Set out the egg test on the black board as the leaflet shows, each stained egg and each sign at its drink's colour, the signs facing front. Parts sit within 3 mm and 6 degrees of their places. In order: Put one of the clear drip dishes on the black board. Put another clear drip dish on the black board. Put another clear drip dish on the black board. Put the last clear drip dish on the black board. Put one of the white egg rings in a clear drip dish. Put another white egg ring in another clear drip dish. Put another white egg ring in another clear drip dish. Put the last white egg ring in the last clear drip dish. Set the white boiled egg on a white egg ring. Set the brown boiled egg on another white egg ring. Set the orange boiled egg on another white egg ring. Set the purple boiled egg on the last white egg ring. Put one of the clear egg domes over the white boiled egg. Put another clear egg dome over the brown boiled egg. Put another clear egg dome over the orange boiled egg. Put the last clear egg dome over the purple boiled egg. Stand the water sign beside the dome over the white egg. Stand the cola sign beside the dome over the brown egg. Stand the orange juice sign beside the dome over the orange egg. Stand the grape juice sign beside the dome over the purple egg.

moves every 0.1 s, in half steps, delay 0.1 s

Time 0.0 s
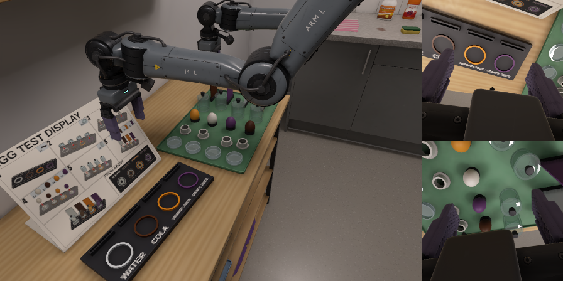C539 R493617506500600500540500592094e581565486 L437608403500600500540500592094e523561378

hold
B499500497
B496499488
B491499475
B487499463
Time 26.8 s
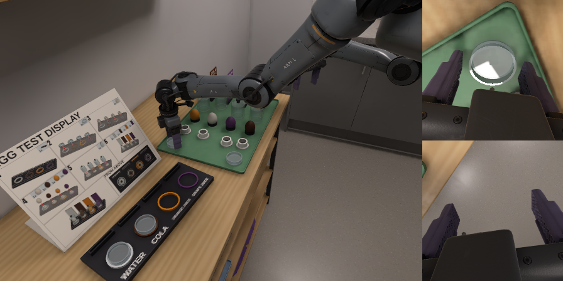C539 R598650533500600500589500546094e654599462 L454666457500600500455500590073e528587418

L498502499
hold
hold
hold
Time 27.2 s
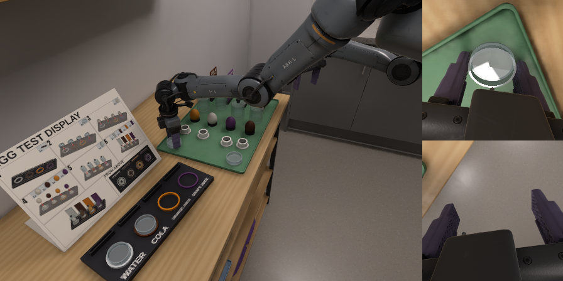C539 R598650533500600500589500546094e654599462 L454667457500600500455500590057e528587418

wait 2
L500490500
L499476497
L501460484
L503450466
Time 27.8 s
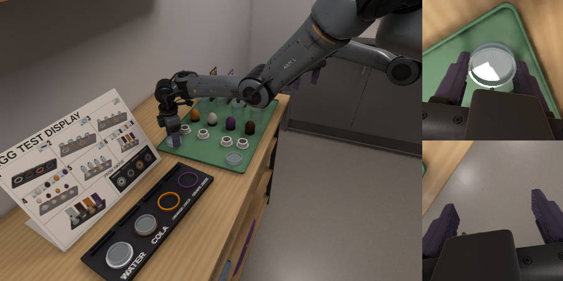C539 R598650533500600500589500546094e654599462 L454664457500600500455500590057e528588417

L505454438
L508464416
L508476402
L507486399
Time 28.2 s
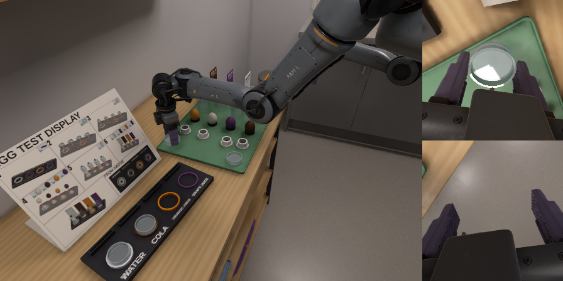C539 R598650533500600500589500546094e654599462 L455654445500600500455500590057e530594405

L508492397
L508496397
L508500397
L507502399
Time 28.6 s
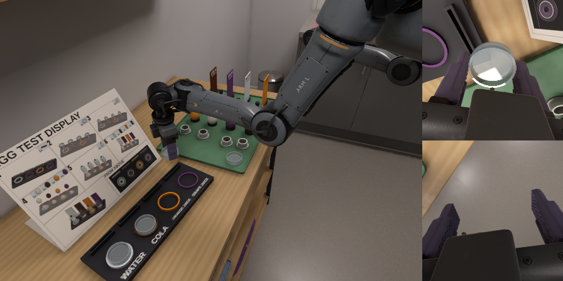C539 R598650533500600500589500546094e654599462 L457652422500600500455500590057e535599389

L507504399
L508506402
L508512405500500500500
L506516411
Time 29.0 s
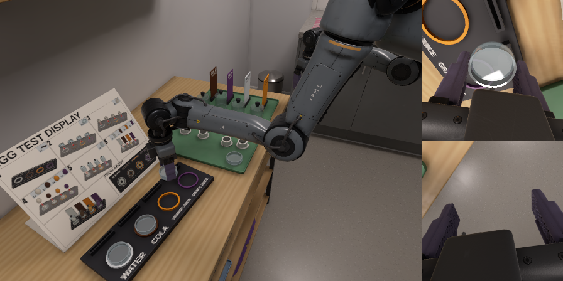C539 R598650533500600500589500546094e654599462 L458653400500600500455500590057e541602379

L506522430
L504526450
L500526474
L501520491
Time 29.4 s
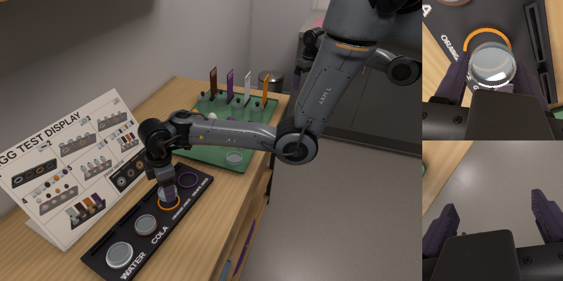C539 R598650533500600500589500546094e654599462 L459657384500600500456500590057e545603378

L500508500
hold
hold
hold
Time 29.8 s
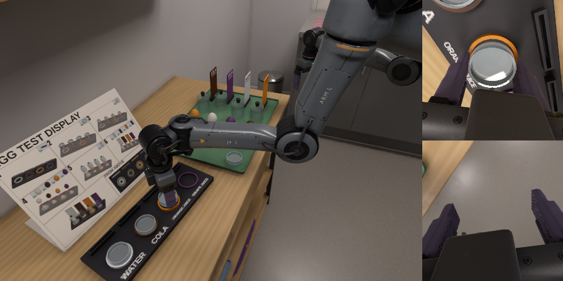C539 R598650533500600500589500546094e654599462 L459660383500600500456500590057e545603380

L500500500
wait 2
L500504500
L500506500
L500510500
L500512500
L499512502
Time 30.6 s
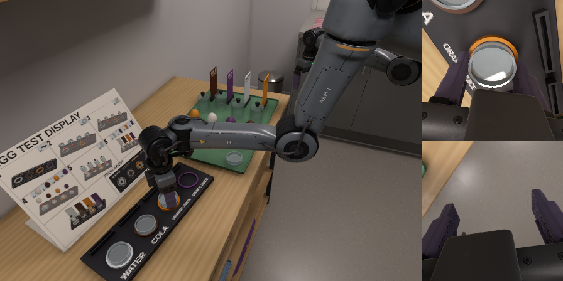C539 R598650533500600500589500546094e654599462 L459661383500600500456500590057e545603380

L499510502500500500510
hold
hold
hold
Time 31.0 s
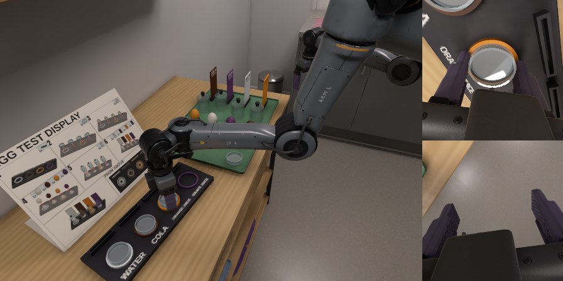C539 R598650533500600500589500546094e654599462 L459663383500600500456500590057e545603382

hold
hold
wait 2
L500488500
L502474501
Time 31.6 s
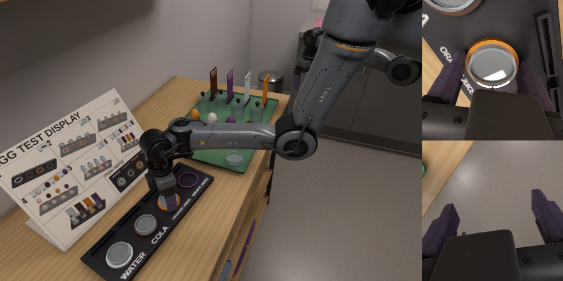C539 R598650533500600500589500546094e654599462 L459663383500600500456500590067e545603382

L508464506
L519460518500502500506
L543468540500506500500
L563482561500510500500
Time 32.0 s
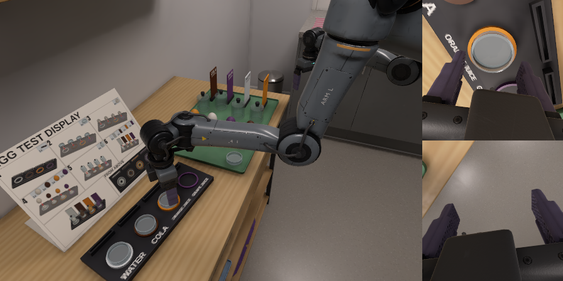C539 R598650533500600500589500546094e654599462 L461656385500600500456500590067e547603376

L577494573501514498500
L580500575501518498500
L580504575500520500500e538500475
L580506575500522500500
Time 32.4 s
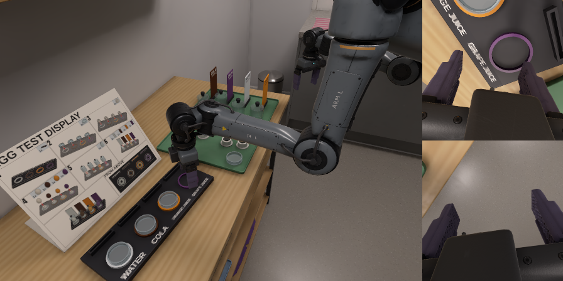C539 R598650533500600500589500546094e654599462 L475653397500600500464500593073e557604370

L579506576501522498500
L579508576501520498500
L577508575500518500500
L573508570500516500500
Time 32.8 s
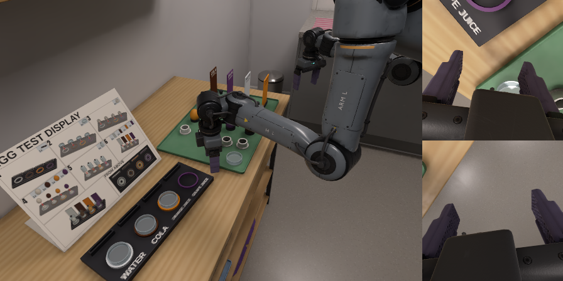C539 R598650533500600500589500546094e654599462 L495655416500600500481500598073e563604365

L562506558501510498500
L550504548
L534502535
L520502520
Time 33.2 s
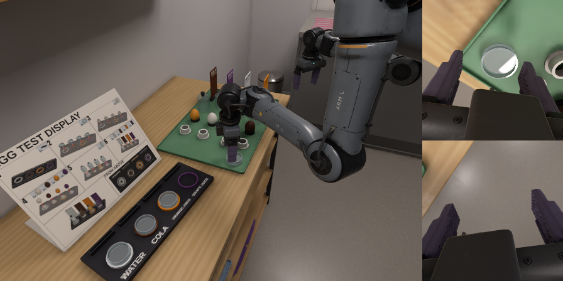C539 R598650533500600500589500546094e654599462 L509656429500600499489501599073e563603363

L508500510
hold
hold
hold
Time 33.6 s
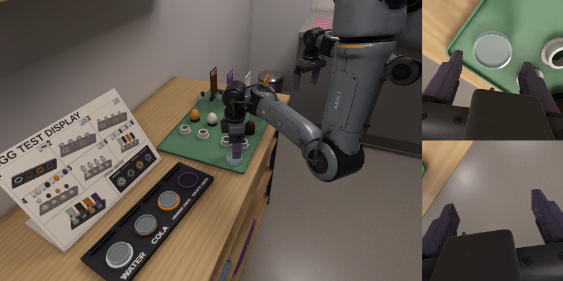C539 R598650533500600500589500546094e654599462 L512656432500600500489500599073e562604364

L498512499
L498524499
L500536500
L500542500
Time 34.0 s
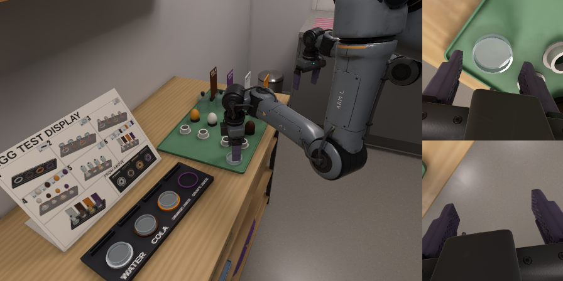C539 R598650533500600500589500546094e654599462 L512660432500600500489500599073e565604365

L503534499
L501520498500500500477
L498508499
L499504502
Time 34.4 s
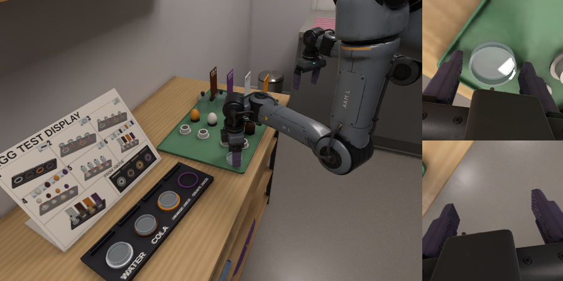C539 R598650533500600500589500546094e654599462 L512666432501600500489500599073e571604370

hold
hold
hold
hold
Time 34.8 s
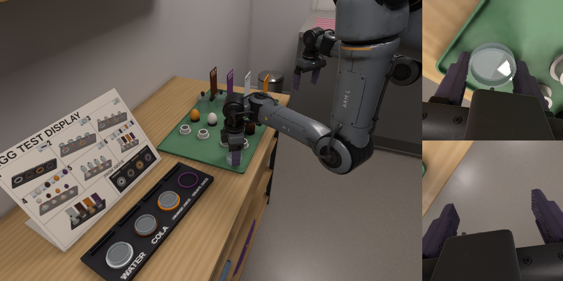C539 R598650533500600500589500546094e654599462 L512667432500600500489500599057e571605371

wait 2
L500488500
L495474497
L478462483
L459458471500500500500
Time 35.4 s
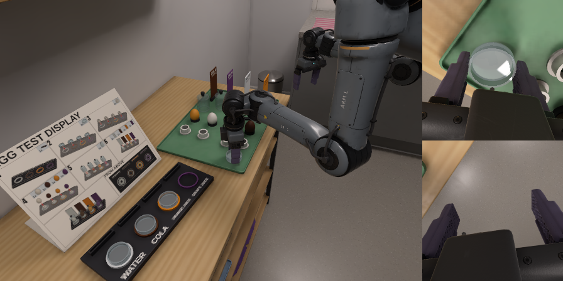C539 R598650533500600500589500546094e654599462 L511663431500600500489500599057e569604369

L438464456
L422474444
L414482438
L411490439
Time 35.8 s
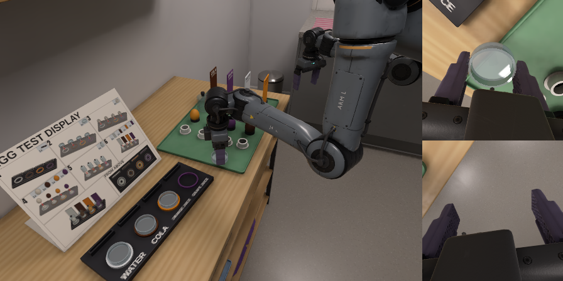C539 R598650533500600500589500546094e654599462 L496656421501600500489500599057e564604367

L414496438
L417502440
L431512452
L449518464
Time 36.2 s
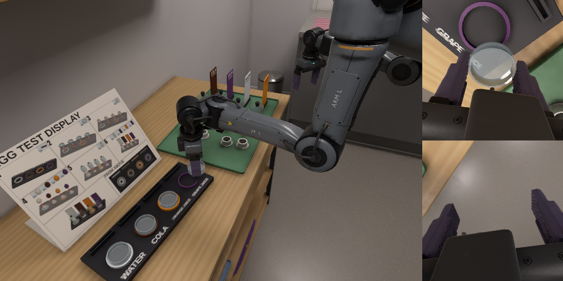C539 R598650533500600500589500546094e654599462 L477655408501600500489500599057e558605374

L473522480
L488520492
L498512499
hold
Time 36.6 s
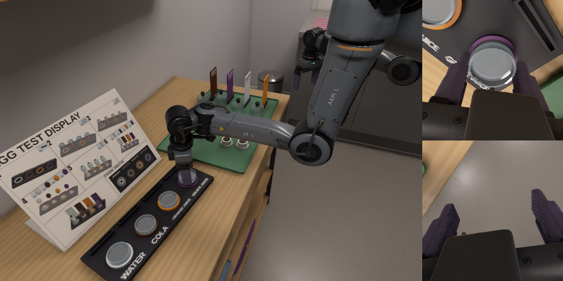C539 R598650533500600500589500546094e654599462 L472659404500600500489500599057e555605379

hold
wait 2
L500504500
L499506502
L499510502
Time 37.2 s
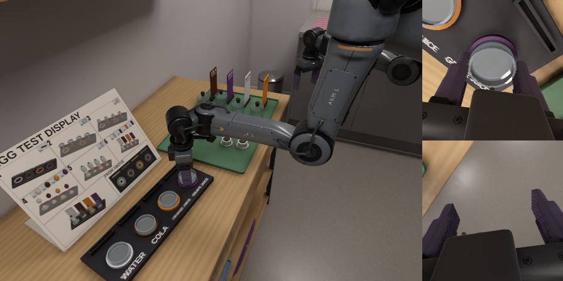C539 R598650533500600500589500546094e654599462 L472660404500600500489500599057e555605379

L500512500
L500512500
L500512500500500500510
hold
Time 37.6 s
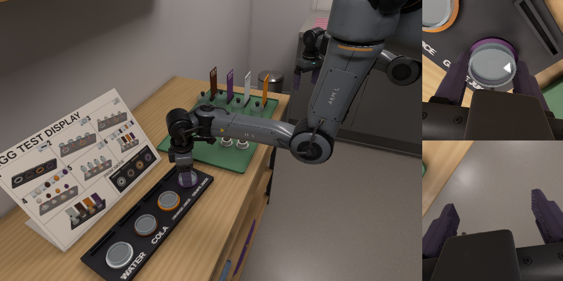C539 R598650533500600500589500546094e654599462 L472662404500600500489500599057e556605381

hold
hold
hold
hold
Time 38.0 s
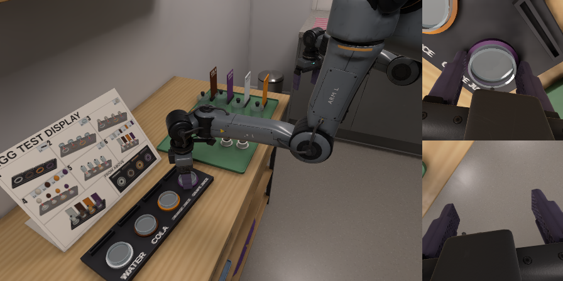C539 R598650533500600500589500546094e654599462 L472663404500600500489500599067e556605381

hold
hold
L500490500
L500478500
L502464504
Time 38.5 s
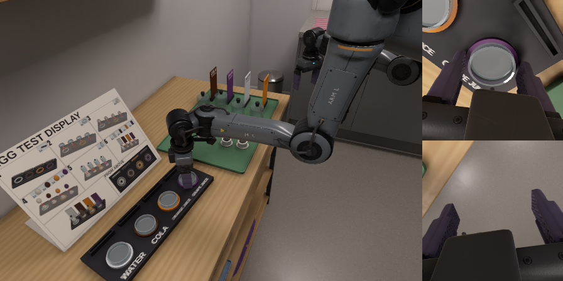C539 R598650533500600500589500546094e654599462 L472662404500600500489500599067e556605381

L508456513500500500487
L523460537
L540472560500498500500e492498476
L548486575500496500500
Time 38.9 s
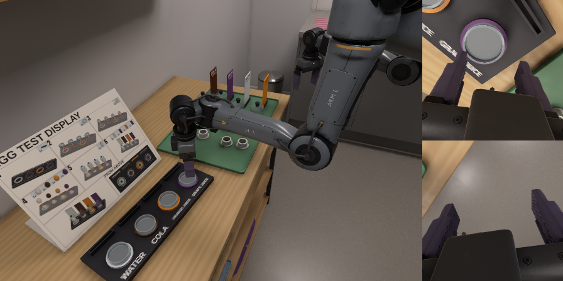C539 R598650533500600500589500546094e654599462 L476653410500600500489500599056e555604375

L551496582500496500500
L553500586501496498500
L553504586501494498500
L552506585500494500500
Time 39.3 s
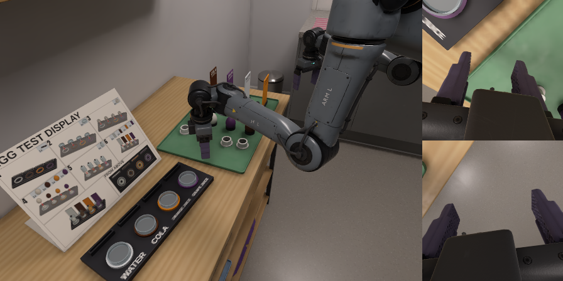C539 R598650533500600500589500546094e654599462 L488652428500600500485500599054e553604373

L551508582500494500500
L551508579
L547506577503496499500
L541506565
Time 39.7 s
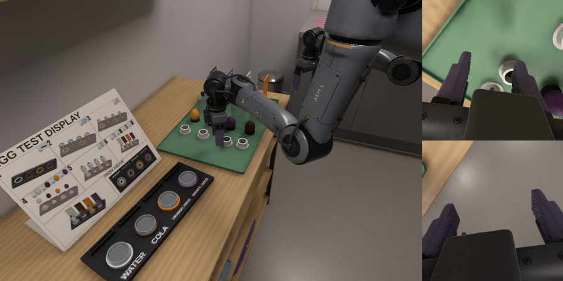C539 R598650533500600500589500546094e654599462 L499654446500600499481501598054e551604378

L532504550
L519502532
L511502519
L506502509
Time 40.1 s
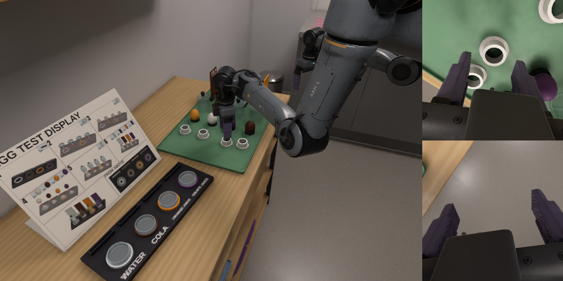C539 R598650533500600500589500546094e654599462 L505655456500600500480500598054e551604384

hold
hold
hold
L500510500
L500524500
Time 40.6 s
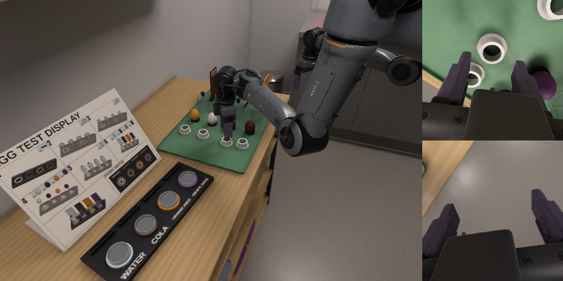C539 R598650533500600500589500546094e654599462 L506655456500600500480500598054e551604384

L500536500
L500540500
L501530498
L501518498500500500477
